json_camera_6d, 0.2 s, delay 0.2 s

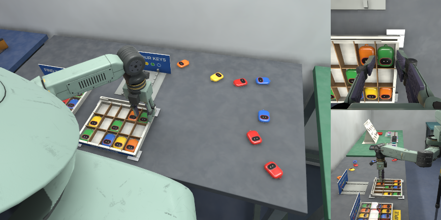R -80 12 921, 9 65 75, 95 18 -27, 47. Base. Camera 736, -9 -65 -75
{"arm": {"position": [-0.080, 0.012, 0.921], "rotation": [0.308, -0.738, 0.601, 0.947, 0.178, -0.266], "gripper": 0.047}, "base": [0.000, 0.000, 0.000]}

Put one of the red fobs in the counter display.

{"arm": {"position": [-0.035, 0.010, 0.899], "rotation": [0.243, -0.749, 0.616, 0.966, 0.128, -0.226], "gripper": 0.052}, "base": [0.000, 0.000, 0.000]}
